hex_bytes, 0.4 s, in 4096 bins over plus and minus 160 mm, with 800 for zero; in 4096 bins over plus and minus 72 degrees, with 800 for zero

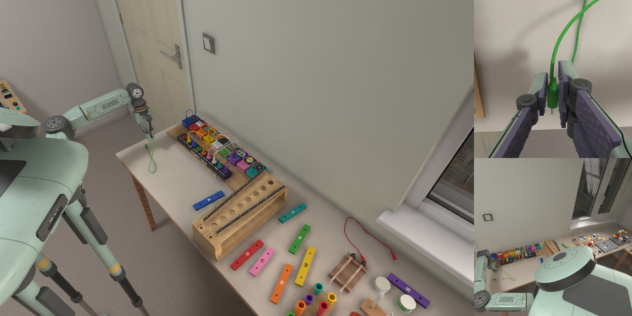R -457 999 1195, 12 98 -15, -77 0 -63, 11. Base. Camera 1108, -1 70 72, 100 1 0

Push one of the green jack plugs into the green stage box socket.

B2B46773890293A4E9F25800800800
